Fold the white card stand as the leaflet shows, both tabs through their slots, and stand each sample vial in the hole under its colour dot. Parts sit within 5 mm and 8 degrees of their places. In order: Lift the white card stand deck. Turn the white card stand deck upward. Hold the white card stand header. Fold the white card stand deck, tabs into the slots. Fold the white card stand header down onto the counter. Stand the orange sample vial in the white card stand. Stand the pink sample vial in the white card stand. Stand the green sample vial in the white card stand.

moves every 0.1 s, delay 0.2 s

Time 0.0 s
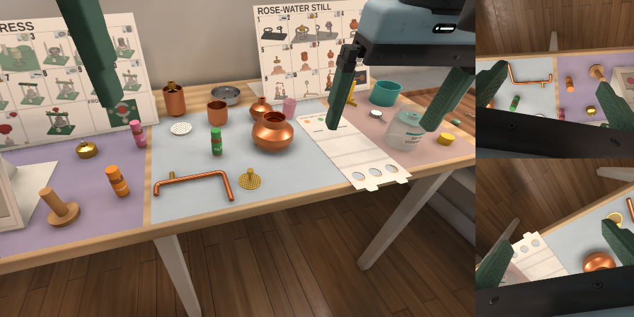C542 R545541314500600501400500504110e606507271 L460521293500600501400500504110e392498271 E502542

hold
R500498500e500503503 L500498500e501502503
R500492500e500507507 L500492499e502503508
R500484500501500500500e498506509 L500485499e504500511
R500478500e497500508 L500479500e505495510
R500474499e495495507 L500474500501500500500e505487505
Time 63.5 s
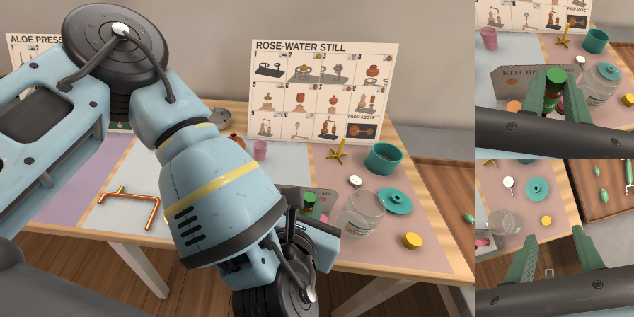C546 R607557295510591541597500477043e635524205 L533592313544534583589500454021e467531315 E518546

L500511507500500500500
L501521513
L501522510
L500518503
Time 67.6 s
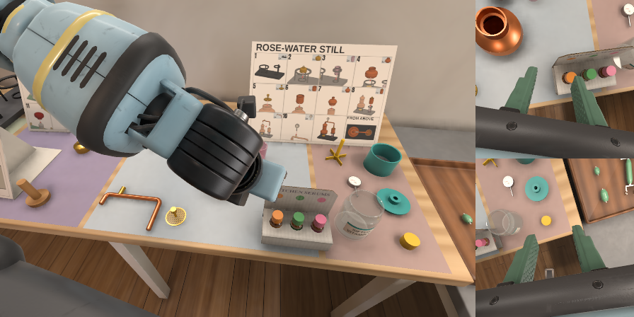C546 R607559296510591541597500477043e636524205 L509584318526583549589499454043e426513317 E518546

hold
hold
hold
hold
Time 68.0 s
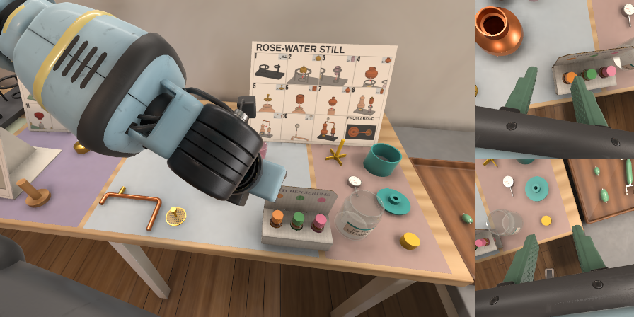C546 R607559296510591541597500477043e636524205 L509584318526583549589499454043e426513317 E518546

hold
hold
hold
hold
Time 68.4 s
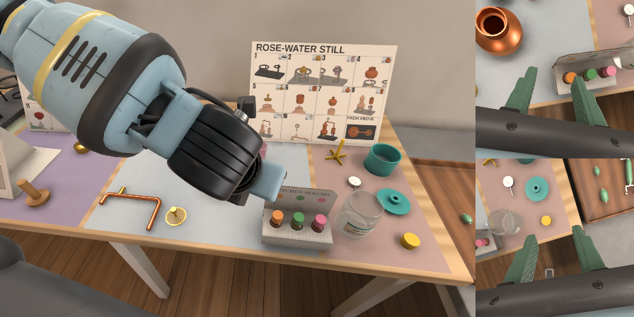C546 R607559296510591541597500477043e636524205 L509584318526583549589499454043e426513317 E518546

done
